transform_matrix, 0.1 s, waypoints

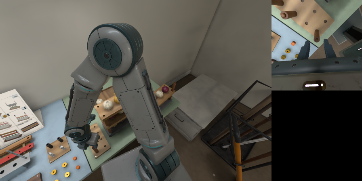R 278 242 131, 0 0 -100, -54 -84 0, 36. Base. Camera -4 117 771, 62 -28 -73, -41 -91 0
matrix: 0.842 -0.539 0.002 0.278 -0.539 -0.842 -0.001 0.242 0.002 -0.001 -1.000 0.131; gripper: 0.036
base: 0.000 0.000 0.000

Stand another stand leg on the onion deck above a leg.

matrix: 0.842 -0.539 0.004 0.279 -0.539 -0.842 0.001 0.242 0.003 -0.003 -1.000 0.116
base: 0.000 0.000 -0.001
